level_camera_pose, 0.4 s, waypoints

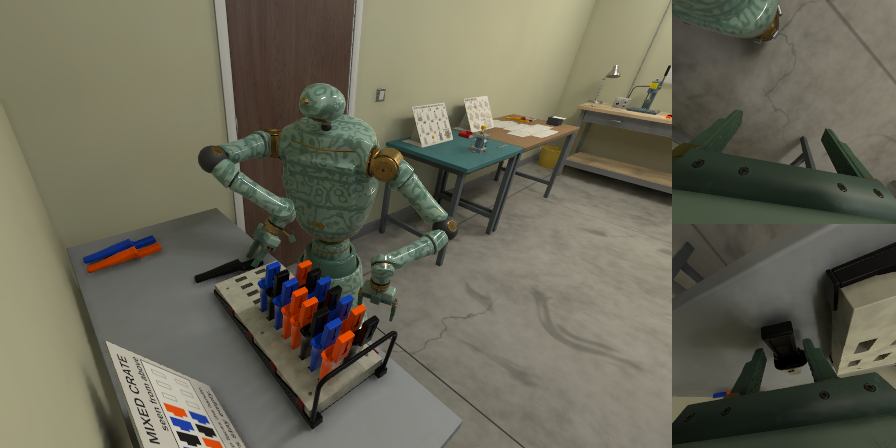R -257 723 989, -51 81 -29, 50 0 -87, 52. L 195 888 922, 0 100 0, 92 0 -39, 110. Base. Camera 1515, 3 49 87, 100 -6 0
R436681497449581471550500413052 L549722480500600500592500461110 B500500500

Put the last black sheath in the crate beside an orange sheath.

R436683497449581470550500413044 L549722481
